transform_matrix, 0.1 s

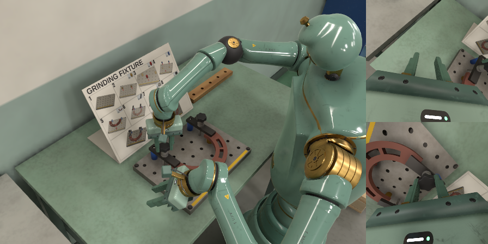R 533 83 120, 0 0 -100, 91 41 0, 35. L 508 301 157, 73 -2 -69, -3 -100 -1, 39. Base. Camera 351 804 960, 12 -71 -70, -98 -20 3
right matrix: -0.413 0.911 0.002 0.533 0.911 0.413 0.000 0.083 -0.001 0.002 -1.000 0.120; gripper: 0.035
left matrix: 0.686 -0.032 0.727 0.508 -0.029 -0.999 -0.017 0.301 0.727 -0.009 -0.686 0.157; gripper: 0.039
base: 0.000 0.000 0.000

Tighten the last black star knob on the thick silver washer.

right matrix: -0.146 0.989 0.011 0.532 0.989 0.146 0.007 0.084 0.005 0.012 -1.000 0.120; gripper: 0.000
left matrix: 0.685 -0.032 0.727 0.508 -0.029 -0.999 -0.017 0.301 0.728 -0.009 -0.686 0.157
